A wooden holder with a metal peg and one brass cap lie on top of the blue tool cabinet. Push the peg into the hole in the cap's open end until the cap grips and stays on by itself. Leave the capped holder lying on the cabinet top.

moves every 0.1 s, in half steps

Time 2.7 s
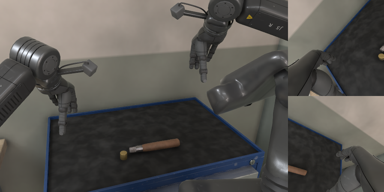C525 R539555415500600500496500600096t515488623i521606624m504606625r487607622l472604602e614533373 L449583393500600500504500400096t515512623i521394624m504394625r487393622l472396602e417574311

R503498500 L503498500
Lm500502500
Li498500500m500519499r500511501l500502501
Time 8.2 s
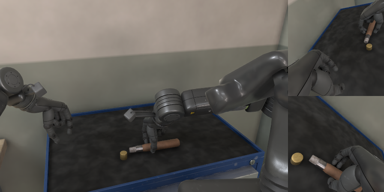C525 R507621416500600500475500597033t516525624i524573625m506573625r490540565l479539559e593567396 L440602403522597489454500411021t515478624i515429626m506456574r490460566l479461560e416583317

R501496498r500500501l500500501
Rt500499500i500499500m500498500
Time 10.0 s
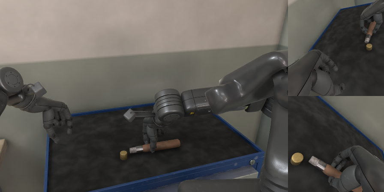C525 R507620416500600500475500597019t515529624i524563625m506564625r491540559l479540553e593567396 L440602403522597489454500411021t515478624i515429626m506456574r490460566l479461560e416583317

R506472500497500513500r500501498l500501498
R506458502495500525500
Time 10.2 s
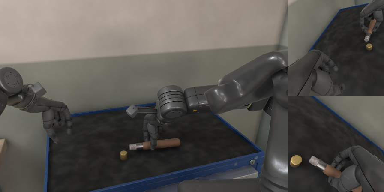C525 R507617416495600499475500597019t515529624i524563625m506564625r491540558l479540552e595567396 L440602403522597489454500411021t515478624i515429626m506456574r490460566l479461560e416583317

R505454504493502530500
R502454510491502535500r499501499l500501499
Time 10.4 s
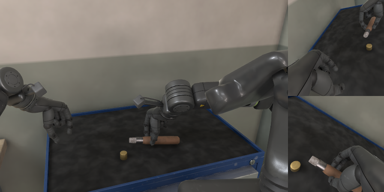C525 R507613417483599496476500597019t515529624i524563625m506564625r491541557l479541552e600567397 L441602403522597489454500411021t515478624i515429626m506456574r490460566l479461560e416583317

R498456512490500536500
R497462513492500538500 L514500499502502501500
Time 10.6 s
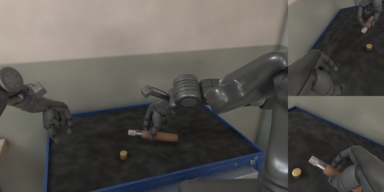C525 R506608418471595493476500597019t515529624i524563625m506564625r490541557l478541551e605569398 L441602403522597489454500411021t515478624i515429626m506456574r490460566l479461560e416583317

R496468515492502538500r500501499 L535504499503504505500
R496474515492502538500 L564508499505508510500
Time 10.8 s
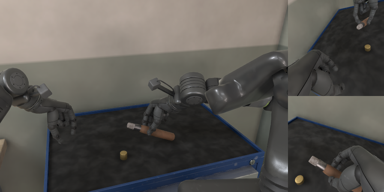C525 R505605420458590490476500597019t515529624i524563625m506564625r490542556l478542551e609572399 L445603404519598490452500412021t515478624i515429626m506456574r490460566l479461560e416583317

R494474516492502538500 L590512503508510512500
R496476517492500538500 L605514503510512513500
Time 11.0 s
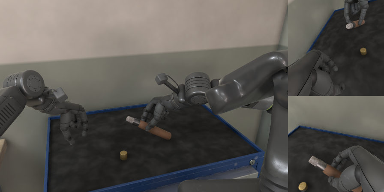C525 R503603422447584488477499597019t515529624i524563625m506564625r490542556l478542551e613576400 L454605404514599492449500414021t515478624i515429626m506456574r490460566l479461560e416581317

R497478519490500536500 L612516501510512513500
R500482518490500536500 L612516501510512513500
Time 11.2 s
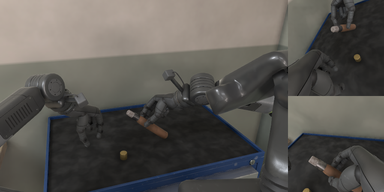C525 R503601423439578486477500597019t515529624i524563625m506564625r490542556l478542551e616580401 L462606404510599494446500416021t515478624i515429626m506456574r490460566l479461560e417576318

R499482517492502538500 L607516501508510512500
R501486517490502539500 L595514502508510512500
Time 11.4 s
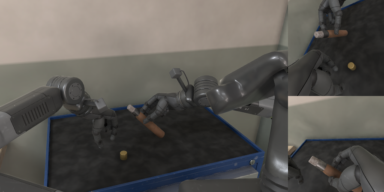C525 R502599425427566483477500597019t515529624i524563625m506564625r490542556l478542551e619585401 L475608405504600497442500419021t515478624i515429626m506456574r490460566l479461560e419568320

R504488517490502539500 L577510502506508508500
R508492515492502538500 L557506501506506505500
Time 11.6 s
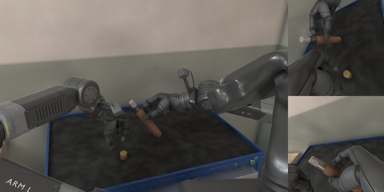C525 R502597427419555482478500598019t515529624i524563625m506564625r490542556l478542551e622591401 L482610405501600498440499420021t515478624i515429626m506456574r490460566l479461560e422561323

R511496515492500538500 L535504499
R515500510491500535500 L520500498
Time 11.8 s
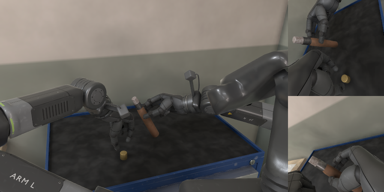C525 R503597429412544480478500598019t515529624i524563625m506564625r490542556l478542551e624597401 L485610405500600500439500421021t515478624i515429626m506456574r490460566l479461560e424559324

R519504508493502530500 L508498499502500501500
R517504504495502522500 L504498498
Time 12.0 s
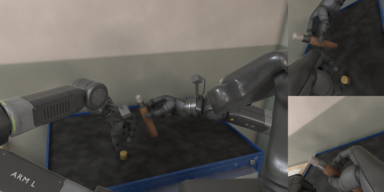C525 R504597430408535480479501598019t515529624i524563625m506564625r490542556l478542551e627603400 L486610406500600500439500421021t515478624i515429626m506456574r490460566l479461560e424558324

R516504503497500516500
R510502501499500510500
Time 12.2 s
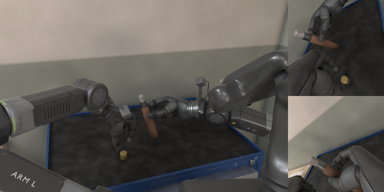C525 R505598430407531480479500598019t515529624i524563625m506564625r490542556l478542551e629607399 L486610405500600500439500421021t515478624i515429626m506456574r490460566l479461560e424558324

R506502500499500504500
hold
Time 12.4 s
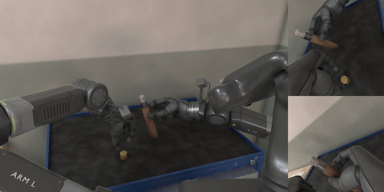C525 R506598430407529479479501598019t515529624i524563625m506564625r490542556l478542551e629608399 L486610405500600500439500421021t515478624i515429626m506456574r490460566l479461560e424558324

hold
R501500498 L501514498
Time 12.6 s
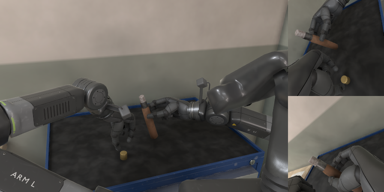C525 R506598430407529479479501598019t515529624i524563625m506564625r490542556l478542551e629608399 L486610405500600500439500421021t515478624i515429626m506456574r490460566l479461560e424558324

R501504498 L498532499t500499500i500501500
R501508498 L498540499t500495499i500506499m500500499r500500499l500500499
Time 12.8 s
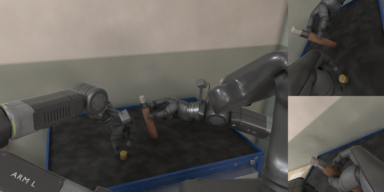C525 R506599430407529480479500598019t515529624i524563625m506564625r490542556l478542551e629608399 L485615405500600500439500421020t515477624i515429626m506456574r490460566l479461560e424559325

R503508497 L500534500t500499500i500502500m500500501r499500500l501500500
R503504497 L503526497m500500501l501500500
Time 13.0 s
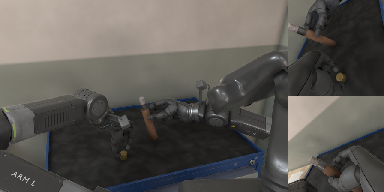C525 R506600430407529479479501598019t515529624i524563625m506564625r490542556l478542551e629609399 L485618406500600500439500421017t515475624i515431625m506457574r490460566l479461559e423560325

L503520497m500500501l500500501
L503512497
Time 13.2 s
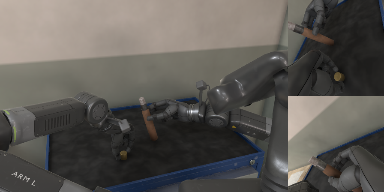C525 R506600430407529479479501598019t515529624i524563625m506564625r490542556l478542551e629609398 L485620406500600500439500421018t515476624i515431626m506457574r490460566l479461560e423561326

hold
Lr501500500
Lt500497500i500504500
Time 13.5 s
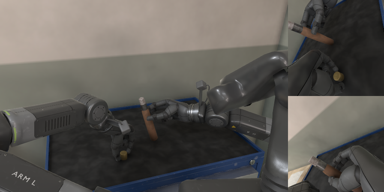C525 R506600430407529479479501598019t515529624i524563625m506564625r490542556l478542551e629609398 L485621406500600500439500421018t515476624i515431626m506457574r490460566l478461560e423561326

Lt500495500i500506500
Lt500495500i500506500
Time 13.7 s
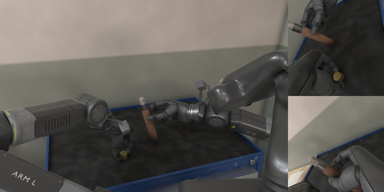C525 R506600430407529479479501598019t515529624i524563625m506564625r490542556l478542551e629609398 L485621406500600500439500421013t515473624i515435626m506457574r490460566l479461560e423561326

Lt500495500i500506500
Lt500496500i500506500
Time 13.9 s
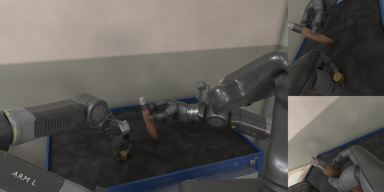C525 R506600430407529479479501598019t515529624i524563625m506564625r490542556l478542551e629609398 L485621406500600500439500421010t515472625i515437626m506457574r490460566l479461560e423561326

Lt500499500i500503499
Lt500494498i501508497m500500499r500500499l500500499
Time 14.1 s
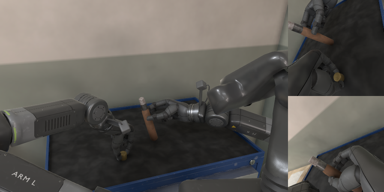C525 R506600430407529479479501598019t515529624i524563625m506564625r490542556l478542551e629609398 L485620406500600500439500421010t515472625i515438626m506457574r490460566l479461560e423561326

Lt501487496i502513495m500500497r500500497l501500497
Lt502483495i503515495
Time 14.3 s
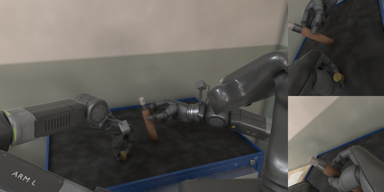C525 R506600430407529479479501598019t515529624i524563625m506564625r490542556l478542551e629609398 L485621406500600500439500421009t515471624i515439625m506456573r491460564l479461558e423561326

Lm500500497r500500497l501500497
Lm500500497r500500497l501500497
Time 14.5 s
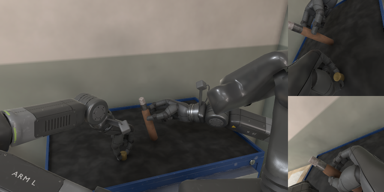C525 R506600430407529479479501598019t515529624i524563625m506564625r490542556l478542551e629609398 L485621406500600500439500421009t515471624i516439625m506456571r491460563l479461557e423561326

Lt501484495m500500497
Li501515495m500500497r500500497l500500498
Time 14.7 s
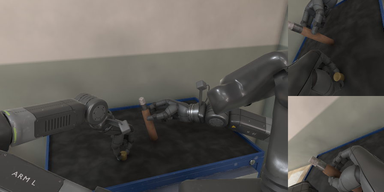C525 R506600430407529479479501598019t515529624i524563625m506564625r490542556l478542551e629609398 L485621406500600500439500421008t515470624i517439625m506456569r491460561l480461555e423561326

Lm500500497r499500497l500500498
L501486498500500497500
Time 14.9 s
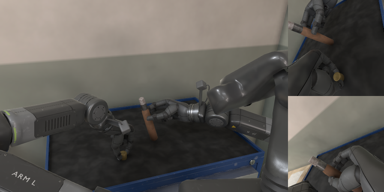C525 R506600430407529479479501598019t515529624i524563625m506564625r490542556l478542551e629609398 L485621405500600500439500421008t515470624i515438625m507456567r490460559l479461554e423561326

L503464500501498496500m500500497r500499497l500499498
L503438505500494494500
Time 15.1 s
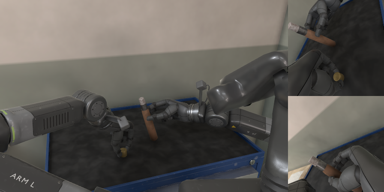C525 R506600430407529479479501598019t515529624i524563625m506564625r490542556l478542551e629609398 L485616406502600500440501420008t515470624i515438625m507456566r490460558l479460553e423561325

R503498497 L508420512501492493500m500500497
L513410519501490490500m500499498r499499499l500499499
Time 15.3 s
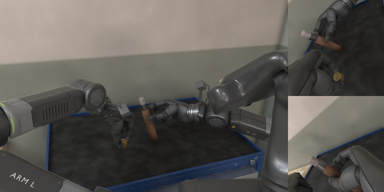C525 R506600430407529479479501598019t515529624i524563625m506564625r490542556l478542551e629609398 L486610407504600500442502419008t515470624i515438625m507456565r491459557l479460552e424559325

L515404523501490490500
L515400526499490489500
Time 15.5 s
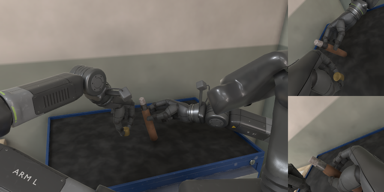C525 R506600430407529479479501598019t515529624i524563625m506564625r490542556l478542551e629609398 L487598410508600501446505416009t515470624i515438625m507455563r490459557l478459551e426555325

L515398526500490487500m500500499r500498499l500499499
L516402527500490487500
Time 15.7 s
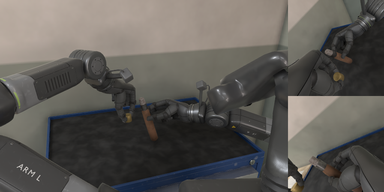C525 R506600430407529479479501598019t515529624i524563625m506564625r490542556l478542551e629609398 L489588413513599501449508414009t515470624i515438625m507455563r490458556l478458551e428552326

L517402530502488488500
L519414537502486486500
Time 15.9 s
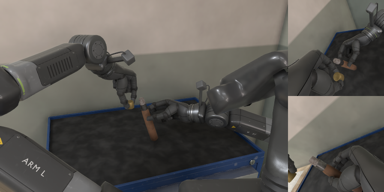C525 R506600430407529479479501598019t515529624i524563625m506564625r490542556l478542551e629609398 L491578417517598502453510412009t515470624i515438625m507455563r490457556l478458551e431548328

L522434548501484483500
L524464549501486483500
